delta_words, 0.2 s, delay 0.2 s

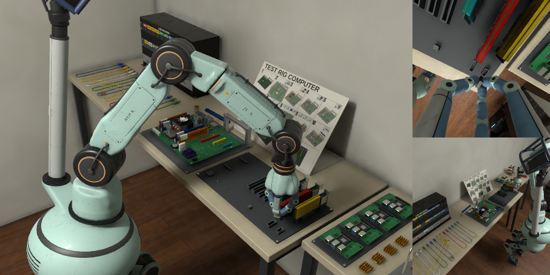R 214 819 930, 1 100 0, 59 0 -81, 5, tips 0 -13 146, 7 6 145, -7 6 144. Base. Camera 891, 0 52 85, 100 0 0

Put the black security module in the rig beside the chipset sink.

R left 53 up 17 away 73 tipaway 0 close 5t500515492i489490492m510490492 B500500500
